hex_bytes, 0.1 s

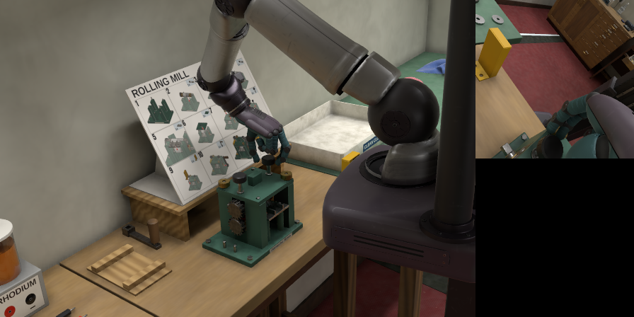R 33 614 1320, 0 100 0, 96 0 -28, 39, tips 14 20 125, 23 74 125, 7 74 125, -9 40 66, -22 39 59. Camera 798, -3 42 91, 100 6 0

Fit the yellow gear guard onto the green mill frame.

8008017A3800800800982800800800800800800800800800800800800800800800
